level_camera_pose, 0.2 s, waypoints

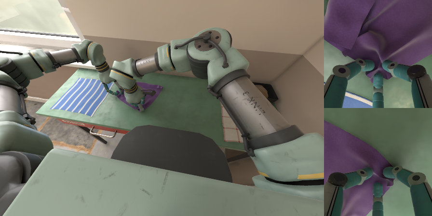R -120 487 346, 8 99 12, -55 14 -82, 23, tips 0 -19 147, 17 9 146, -18 10 147. L -259 487 444, 21 97 -12, 84 -24 -49, 17, tips 0 17 147, 14 -8 146, -15 -8 146. Base. Head 10 56. Camera 1243, 0 83 56, 100 0 0
R470622337508599512445514418023t500500500i500500500m500500500 L435622361521597488584476451017t500500500i500500500m500500500 B500500500 E500500

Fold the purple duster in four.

R470622336508599512445514417015t500505500i496498501m504498500 L436622361521597488584476451011t500495500i497501501m503501501
